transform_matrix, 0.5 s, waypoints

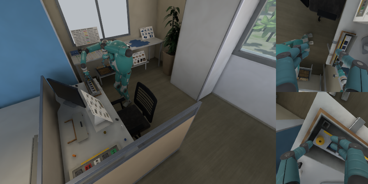R 525 -124 813, 0 0 -100, -35 94 0, 47, tips 0 -33 145, 12 30 147, -12 31 147. L 355 238 1119, 1 0 -100, 100 -9 1, 73, tips 0 46 145, 12 -44 147, -12 -44 147. Base. Camera 1056 1437 1815, -54 -52 -66, -68 73 -3
right matrix: -0.935 -0.354 -0.003 0.525 -0.354 0.935 -0.002 -0.124 0.003 -0.001 -1.000 0.813; gripper: 0.047; thumb: 0.000 -0.033 0.145; index: 0.012 0.030 0.147; middle: -0.012 0.031 0.147
left matrix: 0.095 0.995 0.010 0.355 0.995 -0.095 0.001 0.238 0.002 0.010 -1.000 1.119; gripper: 0.073; thumb: 0.000 0.046 0.145; index: 0.012 -0.044 0.147; middle: -0.012 -0.044 0.147
base: 0.000 0.000 0.000

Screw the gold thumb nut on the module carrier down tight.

right matrix: -0.969 0.246 0.011 0.527 0.246 0.969 -0.012 -0.119 -0.014 -0.008 -1.000 0.813; gripper: 0.055; thumb: 0.000 -0.042 0.146; index: 0.012 0.031 0.147
left matrix: 0.095 0.995 0.011 0.355 0.995 -0.095 0.002 0.237 0.003 0.010 -1.000 1.120; gripper: 0.074; thumb: 0.000 0.046 0.146; index: 0.012 -0.045 0.147; middle: -0.012 -0.045 0.147
